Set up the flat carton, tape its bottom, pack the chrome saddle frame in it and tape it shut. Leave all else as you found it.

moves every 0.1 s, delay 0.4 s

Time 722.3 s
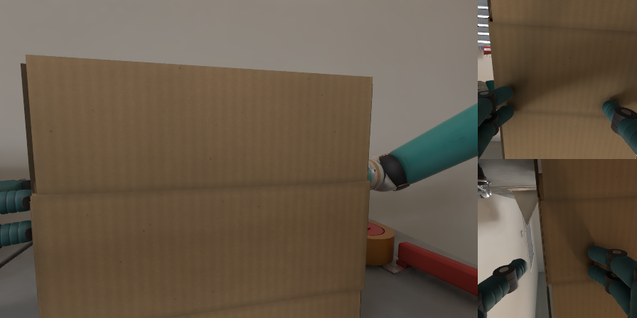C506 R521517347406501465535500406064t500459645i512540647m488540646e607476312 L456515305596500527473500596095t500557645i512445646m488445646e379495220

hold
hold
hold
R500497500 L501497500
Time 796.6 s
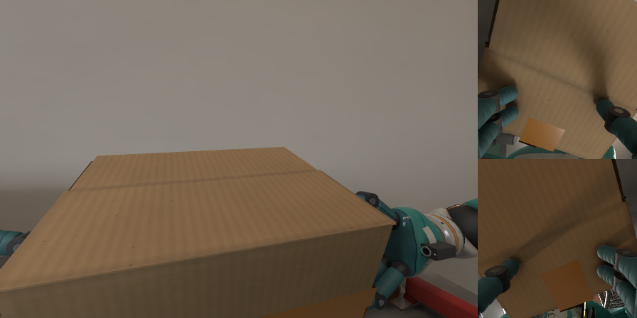C506 R529535321404501473503600493084t500450645i512550647m488551647e624488292 L457538300597500526498400508084t500551646i512450646m488450646e408538211

R496503500518494503500m500503500 L505502505517507506500
R496504500517493502500 L505504505517507507500
R495502501518494502500 L505502504517507507500
R495503501518494502500 L505502504516507507500
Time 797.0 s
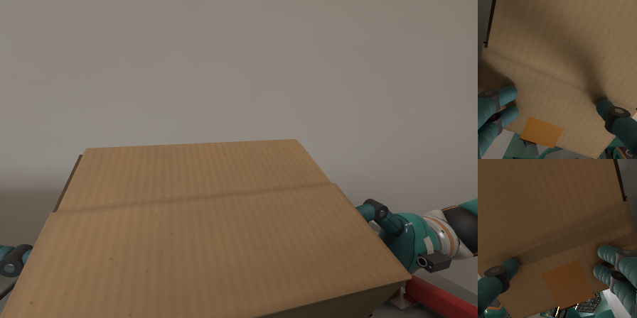C506 R529537321404502470497598519082t500450645i512551647m488547647e623491292 L457540301598502521506402482084t500551646i512450646m488450646e410537215

R495504501518494501500 L505504505516507508500t500502500
R495504501518494501500t500499501 L505504505517507508500
R495505502518495500500i500499501 L505505505517506508500i500502501
R495507502518495500500 L505507504516505508500
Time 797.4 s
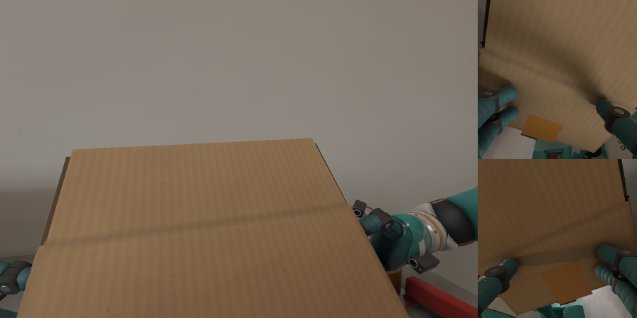C506 R529539322407509464491588547084t500449645i512550646m488549647e622492294 L456542303599509512514412454084t500550646i512449646m488450646e410534221

R494508501518495500500 L505507504516505509500
R494508501519496500500e500504499 L505507505517505509500
R494509502519496500500e502509496 L506508505517505509500i500503501
R495510501517497499500i500500501e502512495 L506510504515504508500
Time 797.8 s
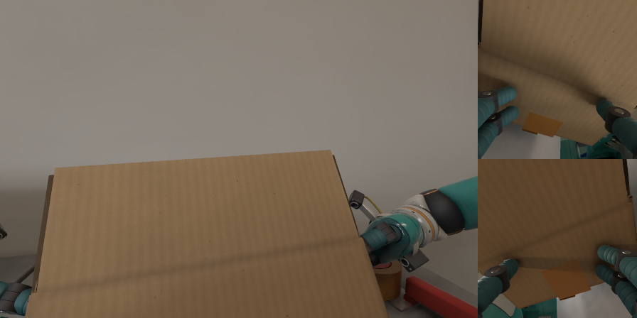C506 R529541323410520461487572568084t500449646i512550646m488549647e621492294 L456544304598520508520427434084t500551646i512449646m488450646e410530226

R494507500511498500500t500500499e501509497 L506507503510503505500
Re499504500 Li500505501
Rt500501499
hold
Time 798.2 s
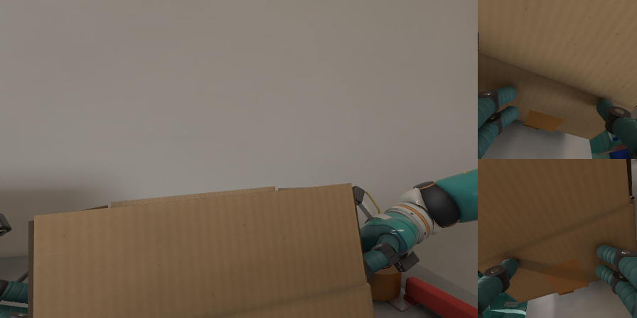C506 R529545325412530463484554583084t500448646i512550646m488549647e622493294 L455548306595530508524445420084t500551646i512449646m488450646e410529227

Li500506501
R496500497501498500500i500499501 L507499500501503500500
R495504499506497500500e499507499 L506504501506503503500
R494509500511497500500t500500501e500513496 L506509502511504505500i500507501
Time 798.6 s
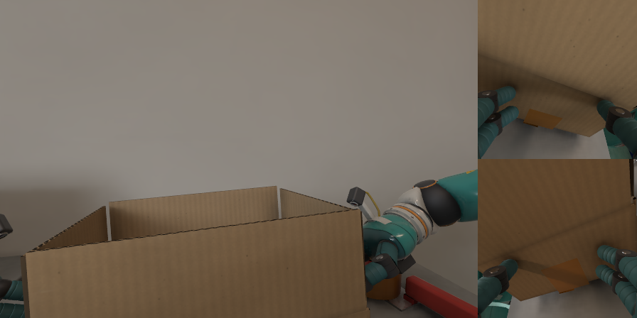C506 R529547326413535467484543589084t500449645i512550646m488549647e623495292 L455550307593536511527456414085t500552646i512448646m488450646e410529226

R495514499509497500500e499519495 L506514502509504503500
R496515498e497522496 L506514501t500500499
R502509500i500499501e498518495 L500511498t500499500
R508500502500499501500e502510493 L492502496
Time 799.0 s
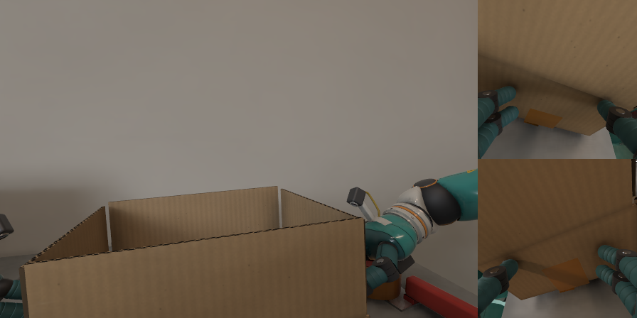C506 R528549326413538468483538591084t500449645i512551646m488549647e623495292 L455552307591539512528462412086t500552646i512448646m488450646e409529226

R514497504e504506492 L485496496i500502501
R516498504e504505493 L483496496i500497500
R510498502i500500499e503503495 L489496498i500496500
R504499501 Li500496499
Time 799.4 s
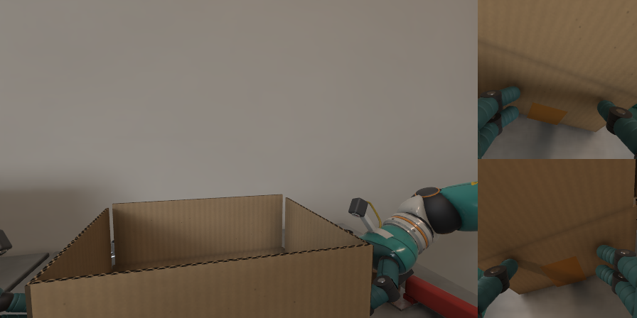C506 R529553326414540469482532593084t500449646i512550647m488549647e623502290 L455556307591540513527468409083t500552645i512453647m488450646e410531225

hold
Ri500501500
R501498500499500500500 L500498500498500500500
R504488501493500498500e499499501 L496488499492500499500
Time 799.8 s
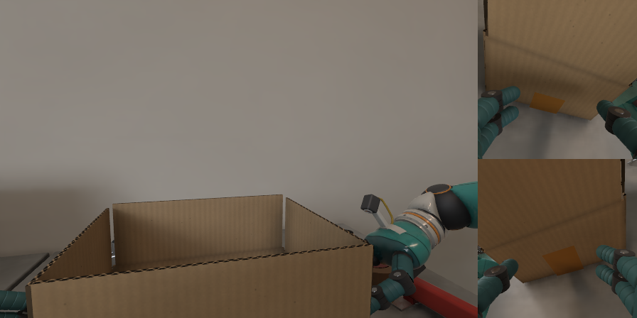C506 R534552328414540469481532593083t500449646i512549647m488549647e624504287 L449554306591540511526468409083t500551646i512453647m488450646e408529225

R508477503486500495500e498494505 L492477499486500498500
R509472504483500494500 L490472499483500497500
R509473504482500495500 L490474499482500497500
R508475503482499495500 L491475500482501497500
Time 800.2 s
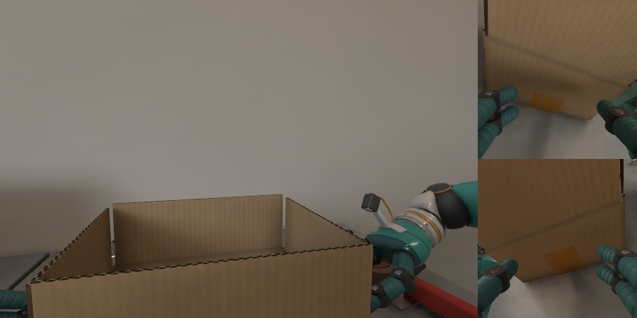C506 R535551328414539468481534592084t500449646i512550647m488549647e624504287 L449554306591540510525465410084t500551646i512450646m488450646e408528226

R506479503483500495500t500504500i500496500m500496500 L493478499482500497500t500503500i500496500m500496501
R505481502486504493500t500505500i500495500m500495500 L495481498484496499500t500508500i500492500m500492501
R505481500488508491500 L495481498486492503500
R504480499490511490500i500495500m500495500 L497480498487489505500
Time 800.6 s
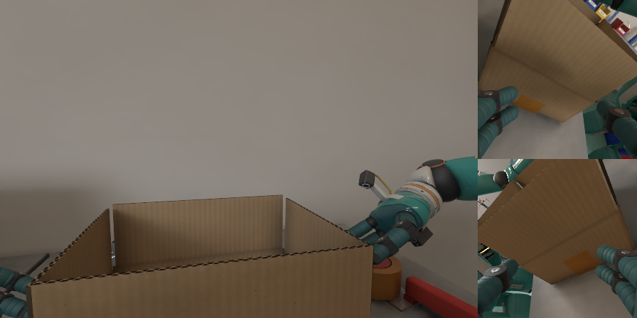C506 R539539329417537458485558580084t500449646i512550647m488549647e624500290 L445542305593537501523443421084t500551646i512450646m488450646e406521231

R503480500491512490500i500495500m500495500 L498481498487488505500
R503481500491512490500t500501500i500495500m500495500 L498482498487488505500
R502482500491512490500t500503500i500495500m500495500 L498482499487488505500
R502483500491512490500t500503500i500495500m500495500 L499483499488488505500
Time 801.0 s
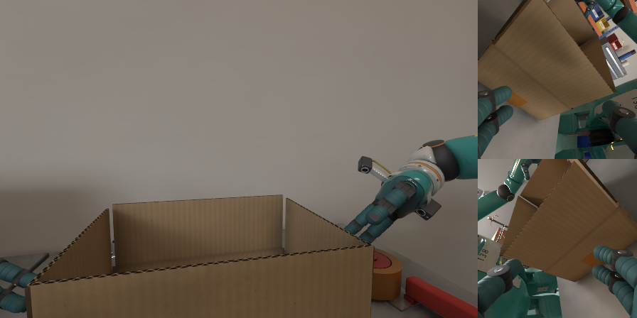C506 R541531329418537457498574567075t500453646i512546647m488545647e624493291 L442533305593537499529426439098t500558646i512443647m488443647e404516232

R501484499492511489500t500504500i500495500m500495500 L499485499488488505500
R501485499492511489500t500504500i500495500m500495500 L499485499487488505500
R501486500491512490500t500504500i500495500m500495500 L499485499487488505500
R501488500491512490500t500505500i500495500m500495500 L499488499487488506500
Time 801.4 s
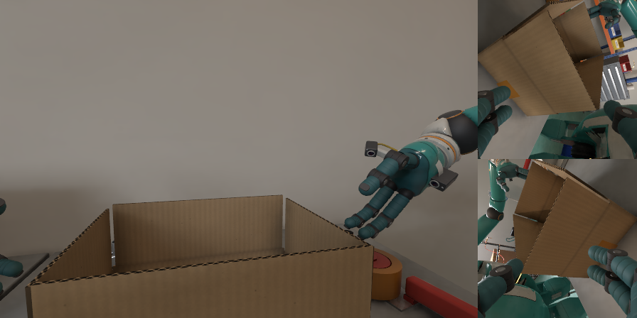C506 R542523330417545467522581555068t500455646i512540647m488539647e628479288 L441525304589545508544419461099t500559646i512443646m488443647e398514227

R501490500491512489500t500505500i500495500m500495500 L499490499488488506500
R501491500491512489500t500505500i500495500m500495500 L500490500488488505500
R501491499491512490500t500505500i500495500m500495500 L500491501487488505500
R501491500491512491500t500505500i500495500m500495500 L500492501487488504500
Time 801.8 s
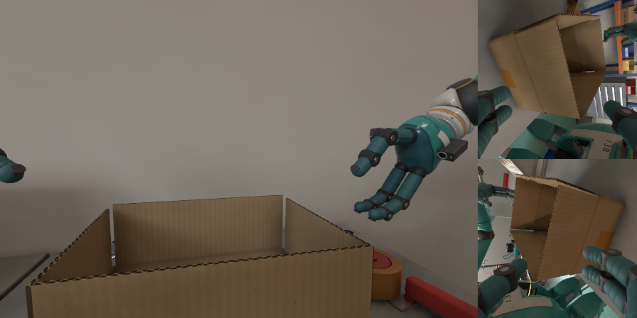C506 R543517330420554475543582538058t500459646i512535647m488534647e627462285 L441519304583554514556418486099t500559646i512443646m488443647e393509224

R500492500490512493500t500506500i500495500m500495500 L499491501488487503500
R500492500489512494500t500506500i500495500m500495500 L499492502489486502500
R501492500488512495500t500506500i500495500m500495500 L500492502489486502500
R501492500488513495500t500506500i500495500m500495500 L500492502489486502500
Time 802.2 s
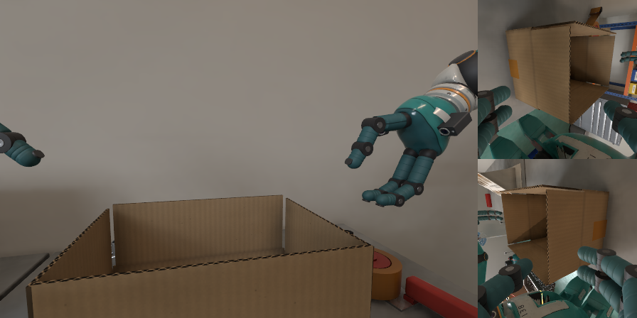C506 R543513330425563481560578518046t500465646i512529647m488528647e623447283 L441515304576563517562422512099t500559646i512443646m488443647e391504224

R500492500488513495500t500506500i500495500m500495500 L499491503489486502500
R500492500489512496500t500506500i500495500m500495500 L499492503488486501500
R500493500489512496500t500506500i500495500m500495500 L499492504488486501500
R500492500488513495500t500506500i500495500m500495500 L499493504489486502500
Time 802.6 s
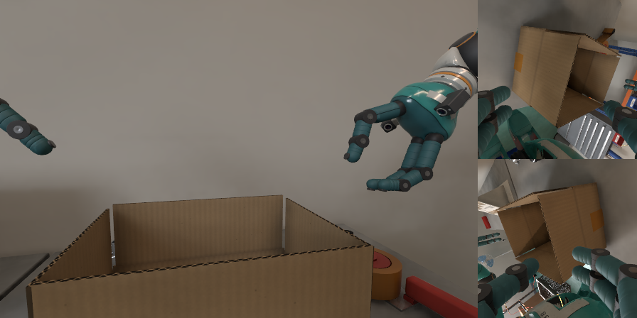C506 R543509330427566483568573492033t500472646i512523647m488523647e618439281 L440512305570569520559429538099t500559646i512443646m488443647e389499223

R500492500488513495500t500506500i500494500m500495500 L499492504489486502500
R500493500489512495500t500506500i500494500m500494500e492490496 L500492504489485501500
R500493500489512495500t500506500i500494500m500494500e496494496 L500493505489485501500
R500493500488513496500t500506500i500494500m500494500e498496497 L500494505489486502500
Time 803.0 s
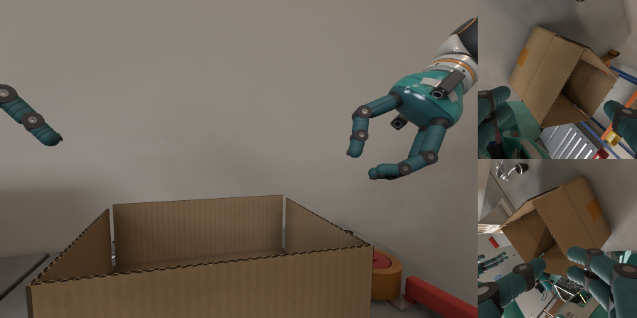C506 R543506330428568485569565467020t500480646i512517647m488517647e614432279 L440508307564574522550438561099t500559646i512443646m488443647e388493225

R500494500488513496500t500506500i500494500m500494500e499496497 L500494504489486502500
R500495500489512495500t500506500i500494500m500494500e499498498 L500495504489486502500
R500495500488512495500t500504499i500497499m500497499e499498498 L499495504488486501500
R500495500488513495500t500514493i500489495m500489495e498498499 L499495504488486501500
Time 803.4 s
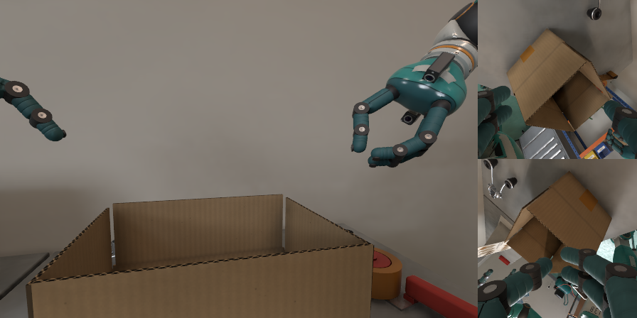C506 R543502330431571486564552444007t500487646i512511647m488510647e611427277 L439505308558578523535451580099t500559646i512443646m488443647e388488227

R500494501489513495500t500524486i500481490m500481490e499497498 L500493504489486502500
R500495500489512495500t500529480i500476486m500476486e499498499 L500495504489486502500
R500495500488512496500e499499500 L500495505489486502500
R500496500488513496500t500525482e498499500 L499496505489486502500
